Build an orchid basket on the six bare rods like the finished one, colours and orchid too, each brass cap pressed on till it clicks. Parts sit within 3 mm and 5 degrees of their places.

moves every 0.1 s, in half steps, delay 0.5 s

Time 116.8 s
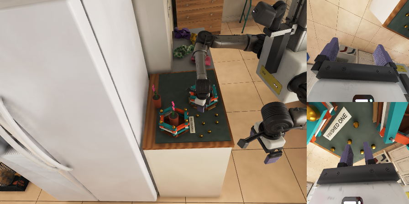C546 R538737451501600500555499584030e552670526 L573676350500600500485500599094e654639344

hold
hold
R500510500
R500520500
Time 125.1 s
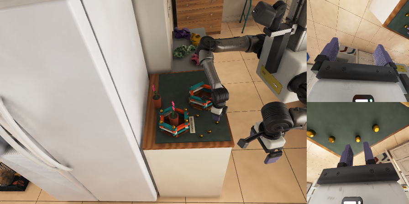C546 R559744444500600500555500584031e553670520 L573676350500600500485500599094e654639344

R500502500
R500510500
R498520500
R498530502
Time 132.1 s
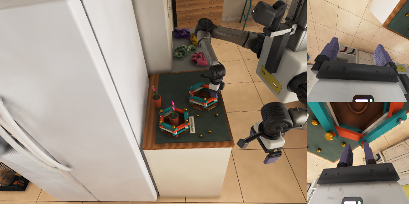C546 R562730480501600502555498584031e556658556 L573676350500600500485500599094e654640344

R499570412e478538404
R501578426e483546415
R499574454
R498564476
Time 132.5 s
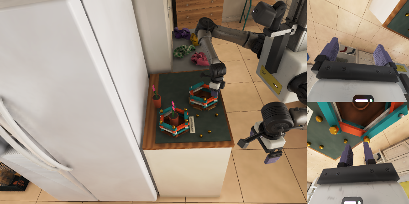C546 R562726475500600500555500584030e556656552 L573676350500600500485500599094e654639344

R499546492
R500530498
R500514500
R500506500
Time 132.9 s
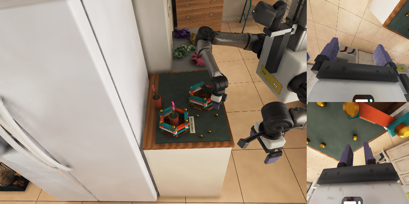C546 R561741460500600500555499584030e552664535 L573676350500600500485500599094e654639344

hold
hold
R500510500
R498520500
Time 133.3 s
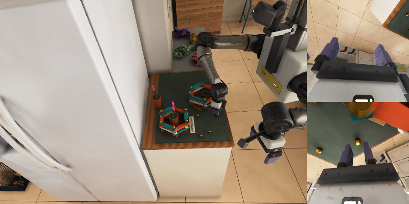C546 R561748459500600500555500584030e551668533 L573676350500600500485500599094e654639344

R498530500
R500534500
R500532500
R500522500
R498512500
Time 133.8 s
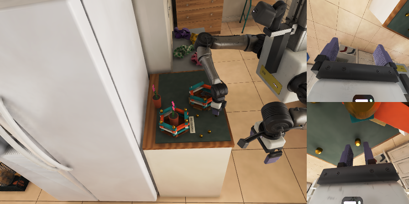C546 R561749459500600500555500584030e551670532 L573676350500600500485500599094e654639344

R500504500
hold
hold
R500500500498500500470
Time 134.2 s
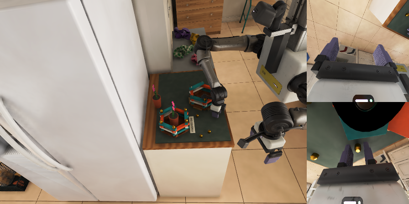C546 R561755459500600500555500584030e550674531 L573676350500600500485500599094e654639344

hold
R500500500500500500500
hold
hold
hold
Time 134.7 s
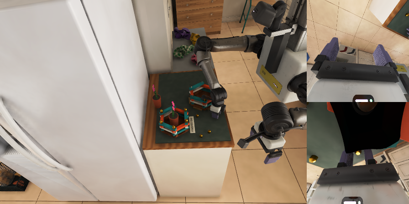C546 R561756459500600500555500584030e550674532 L573676350500600500485500599094e654639344

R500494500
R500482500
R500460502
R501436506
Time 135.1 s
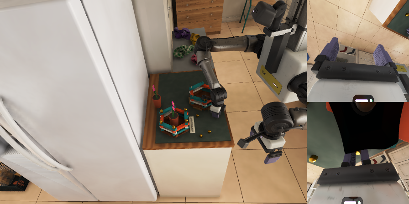C546 R561756459500600500555500584017e550674532 L573676350500600500485500599094e654639344

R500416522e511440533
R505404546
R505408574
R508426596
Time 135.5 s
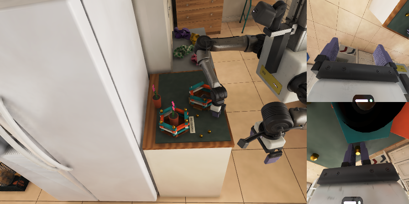C546 R561752459500600500555500584017e551672532 L573676350500600500485500599094e654639344

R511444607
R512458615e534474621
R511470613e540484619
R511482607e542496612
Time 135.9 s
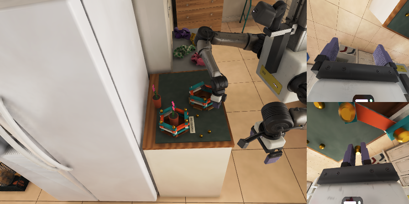C546 R562736465500600499555501584018e553662539 L573676350500600500485500599094e654639344

R509500592e538506593
R505518568e525516566
R504530542
R502528518
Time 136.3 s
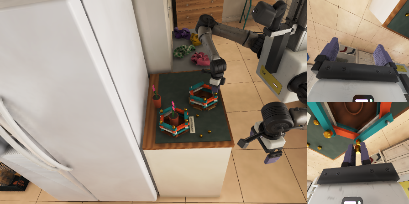C546 R564724490500600499555501584017e560654569 L573676350500600500485500599094e654639344

R500522504
R498512500
R500506500
hold
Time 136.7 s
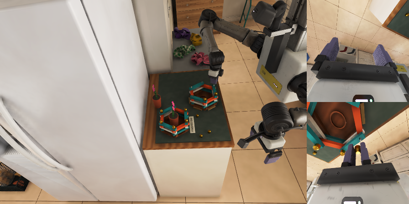C546 R566726505500600499555501584017e566657583 L573676350500600500485500599094e654639344

hold
hold
R498506500
R496512502
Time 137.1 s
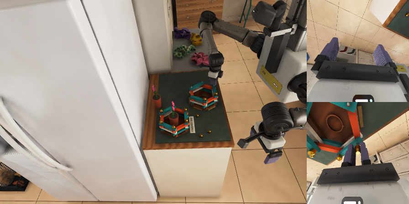C546 R565729505500600500555500584017e565658583 L573676350500600500485500599094e654639344

R496516502
R498518502
R498520502
R498516500
R498510500
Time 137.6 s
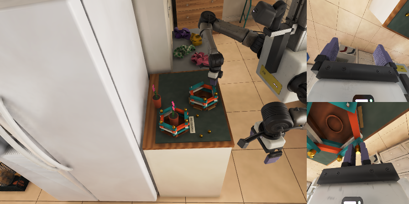C546 R565730505500600500555500584017e565659583 L573676350500600500485500599094e654639344

hold
hold
R498510500500500500513
hold
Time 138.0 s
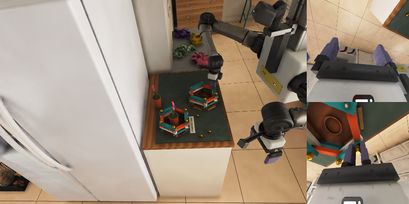C546 R565733506500600499555500584017e564661583 L573676350500600500485500599094e654639344

hold
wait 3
R500494500
R500486500
R498476496
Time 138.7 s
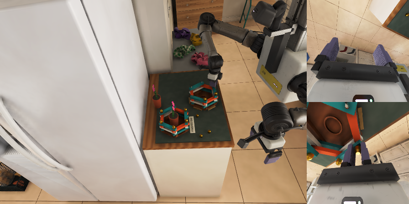C546 R565734506500600500555500584027e564662583 L573676350500600500485500599094e654639344

R495468486
R492476479
R490496477e491490475
R494516484
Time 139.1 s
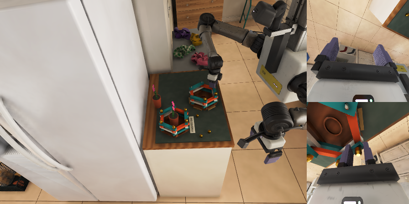C546 R565734506500600500555500584030e564661583 L573676350500600500485500599094e654639344

R497524492
R500528498
R500534498
R500536498
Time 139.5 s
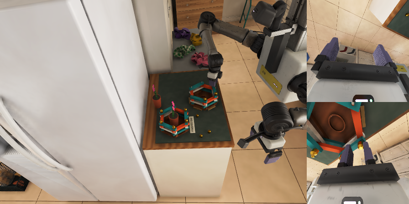C546 R564729503500600499555500584030e564658580 L573676350500600500485500599094e654639344

hold
hold
R500520498
R499504494
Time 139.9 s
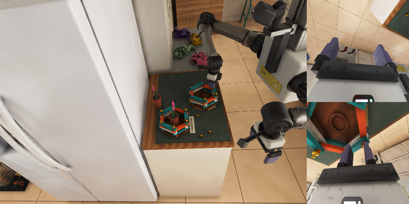C546 R563730502501600501555499584031e563659579 L573676350500600500485500599094e654639344

R494476477
R487450449e496466462
R477454412
R470482380
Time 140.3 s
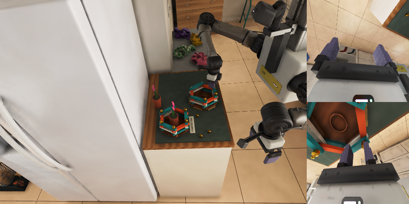C546 R563730501501600502555498584030e563659578 L573676350500600500485500599094e654640344

R468506365
R466516365e470514364
R466520365e480518365
R466522365
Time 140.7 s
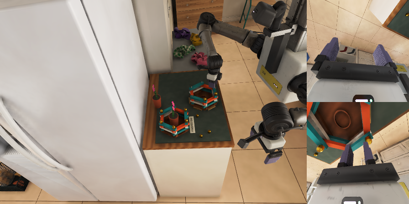C546 R561724495500600500555500584030e561654570 L573676350500600500485500599094e654639344

R466526367
R467530373
R470544384
R476558402
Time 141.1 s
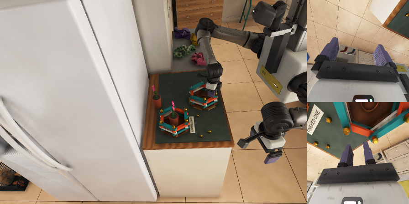C546 R554725468501600500555500584030e555657542 L573676350500600500485500599094e654639344

R483570435
R490572465
R493558487
R498538496
